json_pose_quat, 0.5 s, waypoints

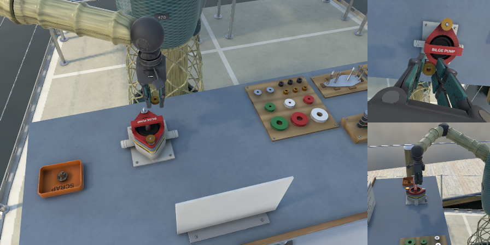R 658 -45 190, 1 0 -100, -6 -100 0, 25. Base. Camera 1305 -17 879, -62 6 -78, 10 100 0
{"arm": {"position": [0.658, -0.045, 0.190], "rotation": [0.001, -1.000, 0.028, -0.003], "gripper": 0.025}, "base": [0.000, 0.000, 0.000]}

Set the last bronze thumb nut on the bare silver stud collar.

{"arm": {"position": [0.629, -0.085, 0.183], "rotation": [0.000, -0.901, -0.433, 0.001], "gripper": 0.001}}
